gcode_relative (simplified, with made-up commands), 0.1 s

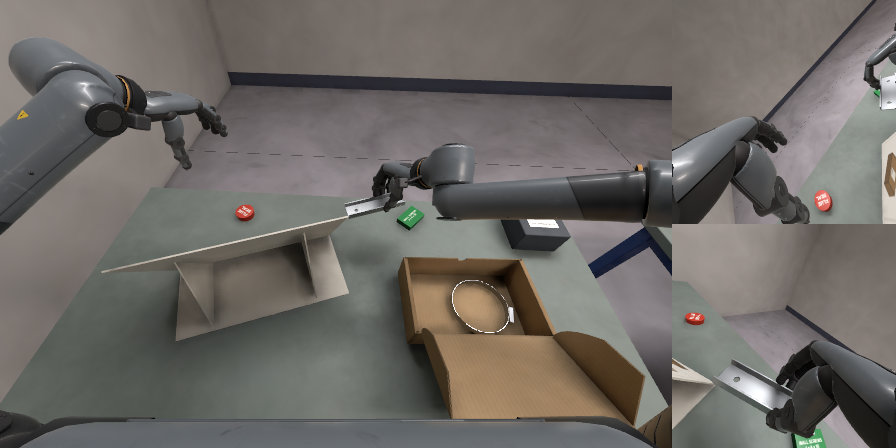R 600 -118 159, -1 24 -97, 95 30 6, 34, tips 17 16 124, 25 66 125, 6 66 125, -14 65 121. L 583 268 328, 13 -6 -99, -89 43 -14, 85, tips 16 4 123, 28 -97 125, 6 -97 125, -17 -98 121. Base. Head 0 52. Camera 126 1 657, 61 0 -79, 0 -100 0

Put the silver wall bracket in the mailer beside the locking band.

T1 G91 G1 X-11.0 Y-10.2 Z3.5 A-0.3 B-0.1 C4.2 S19.0
